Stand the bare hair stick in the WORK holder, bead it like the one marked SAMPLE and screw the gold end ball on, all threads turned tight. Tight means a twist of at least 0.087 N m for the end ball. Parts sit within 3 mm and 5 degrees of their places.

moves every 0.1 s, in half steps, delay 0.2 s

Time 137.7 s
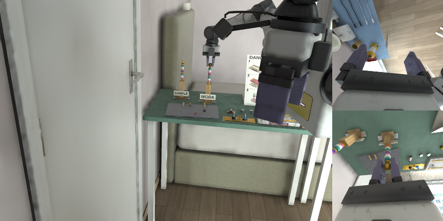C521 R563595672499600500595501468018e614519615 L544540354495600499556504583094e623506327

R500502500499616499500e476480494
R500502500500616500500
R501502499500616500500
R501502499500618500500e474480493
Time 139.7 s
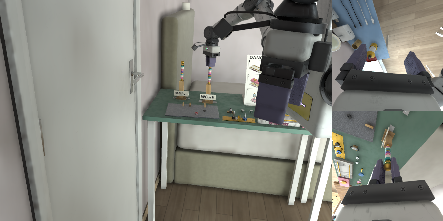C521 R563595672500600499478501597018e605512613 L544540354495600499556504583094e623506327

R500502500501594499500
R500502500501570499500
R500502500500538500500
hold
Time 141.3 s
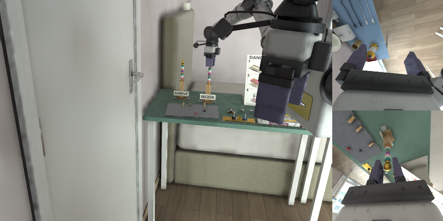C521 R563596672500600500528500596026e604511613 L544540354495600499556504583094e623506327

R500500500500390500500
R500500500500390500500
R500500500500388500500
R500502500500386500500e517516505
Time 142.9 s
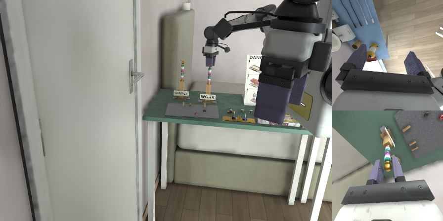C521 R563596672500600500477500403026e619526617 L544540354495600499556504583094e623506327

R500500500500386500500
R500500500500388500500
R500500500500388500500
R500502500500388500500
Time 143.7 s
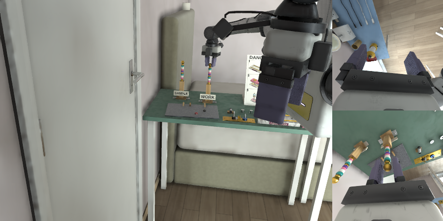C521 R564596672500600500596500471026e621532617 L544540354495600499556504583094e623506327

R500500500500410500500
R500500500499438501500
R500500500500486500500
R500500500500534500500
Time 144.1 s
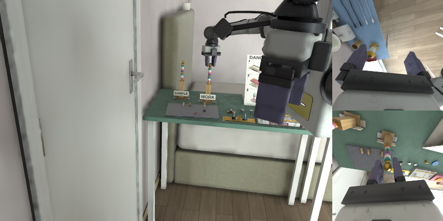C521 R563596672500600500594500534024e622533618 L544540354495600499556504583094e623506327

R500500500500578500500
R500500500500604500500
R500500500500614500500
R500500500500616500500
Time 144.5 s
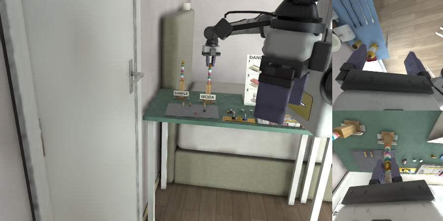C521 R563596672500600500599500489018e622532618 L544540354495600499556504583094e623506327

R500500500500616500500
R500500500500616500500e491482498
R500500500500616500500
R500500500500616500500
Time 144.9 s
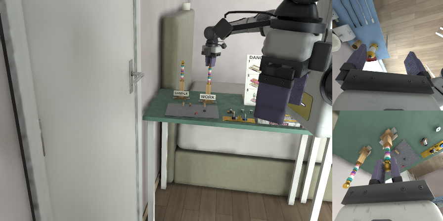C521 R563596672500600499559500419018e621530617 L544540354495600499556504583094e623506327

R500500500501616499500
R500500500501618499500
R501500501500618500500
R501500501500616500500
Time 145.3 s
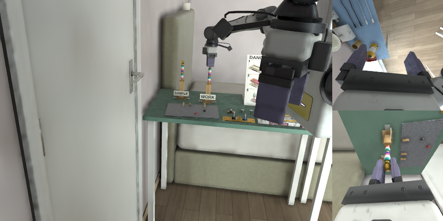C521 R563596672500600500470500405018e619526617 L544540354495600499556504583094e623506327

R501500501500616500500
R500500500500616500500
R500500500500616500500
R500500500500616500500e481478497
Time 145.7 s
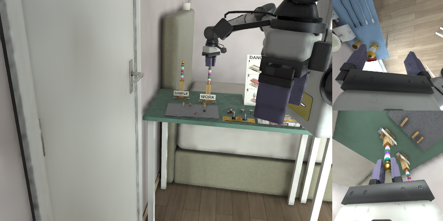C521 R563596672500600500414499449018e617524616 L544540354495600499556504583094e623506327

R500500500500616500500
R500500500499616499500
R500500500499616499500
R500500500500618500500
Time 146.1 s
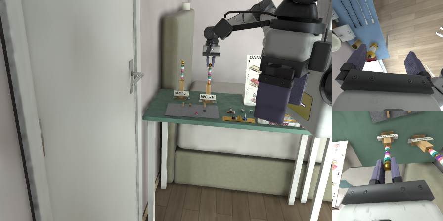C521 R563596672500600500404500529018e614519615 L544540354495600499556504583094e623506327

R500500500501618499500
R500500500500616500500
R500500500500616500500e474478493
R500500500500616500500
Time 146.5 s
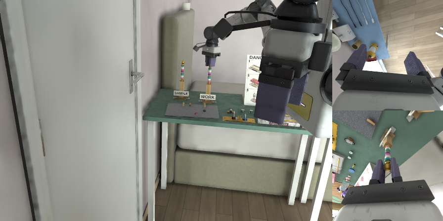C521 R563596672500600500457500590018e610516614 L544540354495600499556504583094e623506327

R500500500499616499500
R500500500500612500500
R500500500500594500500
R500500500500568500500
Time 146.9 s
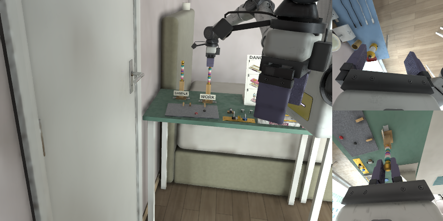C521 R563596672500600500545500589018e605512613 L544540354495600499556504583094e623506327

R500500500500538500500
hold
hold
hold
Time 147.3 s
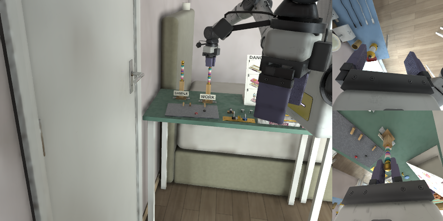C521 R563596672500600500565500576018e603510612 L544540354495600499556504583094e623506327

R500500500500500500510
R500500500500500500508
hold
hold
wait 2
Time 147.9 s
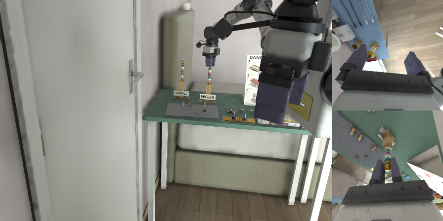C521 R563596672500600500565500576027e603510612 L544540354495600499556504583094e623506327

R500500500500488500500
R500500500500464500500
R500500500500436500500e509508505
R500500500500408500500
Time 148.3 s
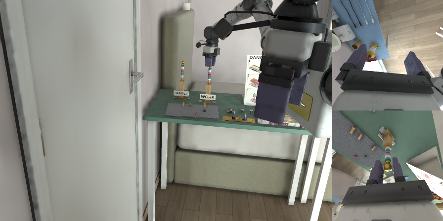C521 R563596672500600500551500586026e604511612 L544540354495600499556504583094e623506327

R500500500500390500500
R500500500500384500500
R501500501500384500500
R501500501500384500500
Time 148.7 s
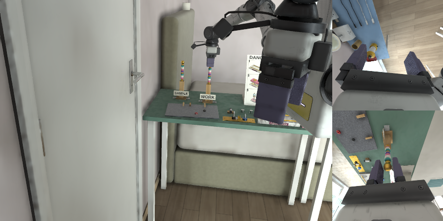C521 R563596672500600500477500597026e608514614 L544540354495600499556504583094e623506327

R500500500500384500500
R499500499500384500500e514516505
R500500500500384500500
R500500500500384500500
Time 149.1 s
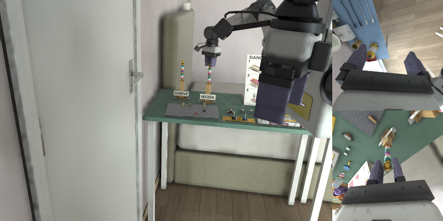C521 R563596672500600500418500557026e613518615 L544540354495600499556504583094e623506327

R500500500500384500500
R500500500500384500500
R500500500500384500500
R500500500500382500500
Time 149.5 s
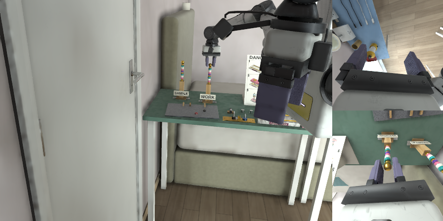C521 R563596672500600500405500468026e616522616 L544540354495600499556504583094e623506327

R500500500500382500500
R500500500500384500500
R500500500500384500500
R500500500500384500500
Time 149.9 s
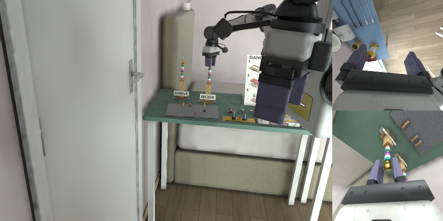C521 R563596672500600500460500408026e619526617 L544540354495600499556504583094e623506327

R500500500500384500500
R500500500500382500500
R500500500500382500500
R500500500500384500500
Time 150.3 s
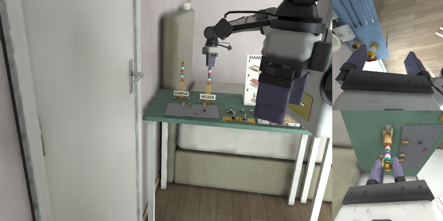C521 R563596672500600500532500405026e620529617 L544540354495600499556504583094e623506327

R500500500500384500500
R500502500500384500500
R500500500500384500500
R500500500500382500500
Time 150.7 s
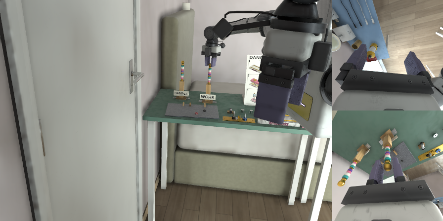C521 R563596672500600500591500459026e621532617 L544540354495600499556504583094e623506327

R500500500499396501474
R500500500499418501500
hold
R500500500500510500500
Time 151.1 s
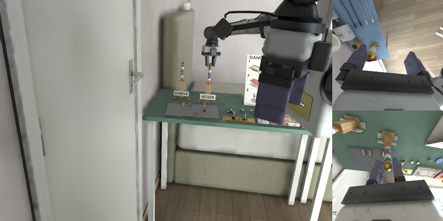C521 R563596672500600499595500530025e622534618 L544540354495600499556504583094e623506327

R500500500500558500500
R500500500500592500500
R500500500501610499500
R500500500501616499500
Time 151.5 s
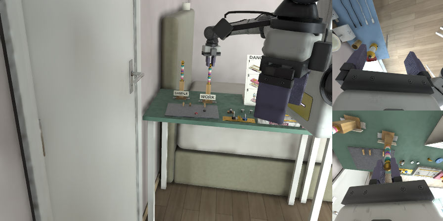C521 R563596672500600499600500500017e622533618 L544540354495600499556504583094e623506327

R500500500500616500500
R500500500500616500500e491482498
R500500500500616500500
R500500500500616500500
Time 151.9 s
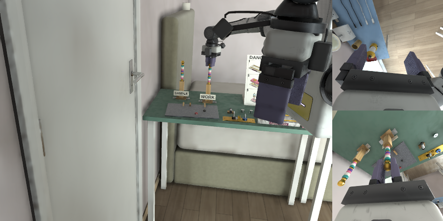C521 R563596672500600500568500426017e621530617 L544540354495600499556504583094e623506327

R500500500500616500500
R500500500500616500500
R500500500500618500500
R500500500500616500500
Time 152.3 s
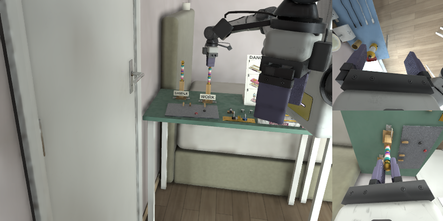C521 R563596672500600500491500400017e619527617 L544540354495600499556504583094e623506327

R500500500500616500500
R500500500500616500500
R500500500500616500500
R500500500500616500500
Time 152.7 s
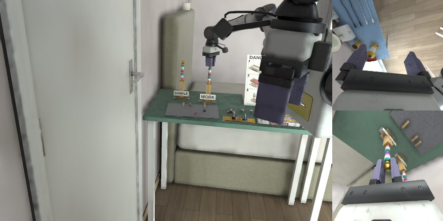C521 R563596672500600500420500440017e618524616 L544540354495600499556504583094e623506327

R500500500500616500500e484480497
R501500501500618500500
R501500501500616500500
R500500500500616500500
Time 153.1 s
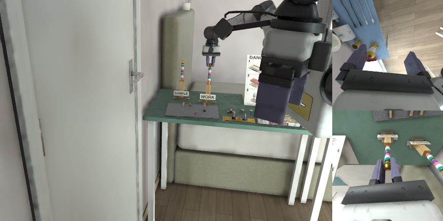C521 R563596672500600500402500519017e615520615 L544540354495600499556504583094e623506327

R500500500500616500500
R500500500500618500500e477476493
R501500501500618500500
R500500500500616500500
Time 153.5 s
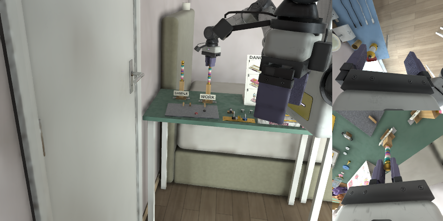C521 R563596672500600500448500585017e611516614 L544540354495600499556504583094e623506327

R500500500500616500500
R500500500500616500500
R500500500500604500500
R500500500499582499500
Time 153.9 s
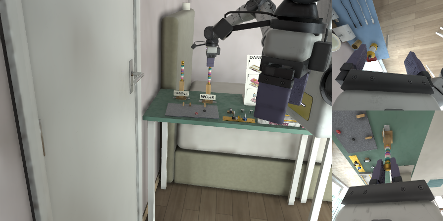C521 R563596672500600500528500596017e606513613 L544540354495600499556504583094e623506327

R500500500499552499500e480490496
R500500500500524500500
hold
hold
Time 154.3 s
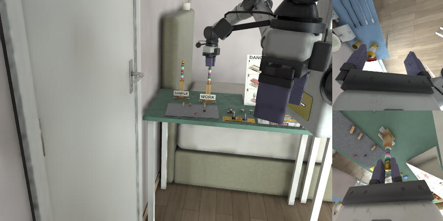C521 R563596672500600500564500577017e603510612 L544540354495600499556504583094e623506327

R500500500500500500510
R500500500500500500509
hold
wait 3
R500500500500496500500
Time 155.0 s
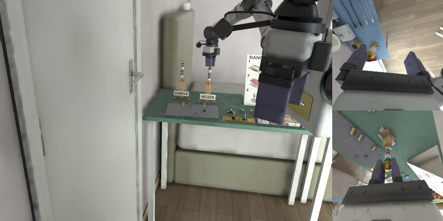C521 R563596672500600500564500576026e603510612 L544540354495600499556504583094e623506327

R500500500500476500500
R500500500500452500500
R500500500500422500500
R501500501500398500500
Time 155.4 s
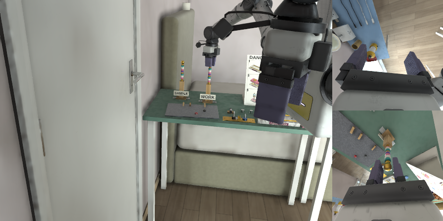C521 R563596672500600500556500583026e604511612 L544540354495600499556504583094e623506327

R501500501500386500500
R500500500500384500500
R500500500500384500500
R500502500500384500500e514516505
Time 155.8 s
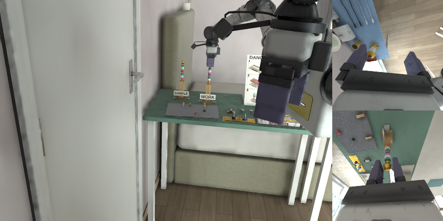C521 R564596672500600500477500597026e610515614 L544540354495600499556504583094e623506327

R500500500500382500500
R500500500500384500500
R500500500500384500500
R500500500500384500500
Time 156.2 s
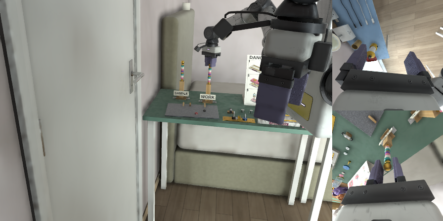C521 R563596672500600500418500557026e613519615 L544540354495600499556504583094e623506327

R500500500500384500500
R500500500500382500500
R500500500500384500500
R500500500500384500500
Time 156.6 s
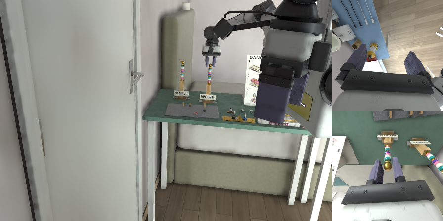C521 R563596672500600500403500477026e617523616 L544540354495600499556504583094e623506327

R500500500500384500500
R500500500500384500500
R500500500500384500500
R500500500500384500500
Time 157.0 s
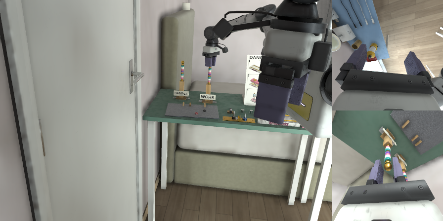C521 R563596672500600500451500413026e619527617 L544540354495600499556504583094e623506327

R500500500500384500500
R500500500500382500500
R500500500500384500500
R500500500500384500500
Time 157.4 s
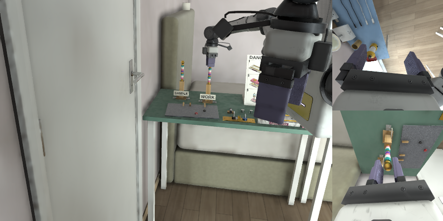C521 R563596672500600500531500405026e621530617 L544540354495600499556504583094e623506327

R500500500500384500500
R500500500500382500500
R500500500501382501500
R500500500500388500474
